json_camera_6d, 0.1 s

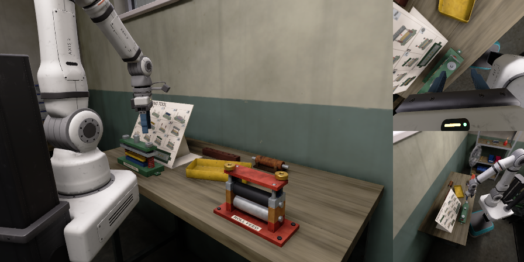R -188 -12 921, 5 97 25, 3 25 -97, 60. Base. Camera 402, -5 -97 -25
{"arm": {"position": [-0.188, -0.012, 0.921], "rotation": [0.998, -0.061, 0.019, 0.034, 0.249, -0.968], "gripper": 0.060}, "base": [0.000, 0.000, 0.000]}

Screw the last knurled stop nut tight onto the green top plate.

{"arm": {"position": [-0.187, -0.028, 0.900], "rotation": [0.998, -0.060, 0.019, 0.034, 0.245, -0.969], "gripper": 0.060}, "base": [0.000, 0.000, 0.000]}
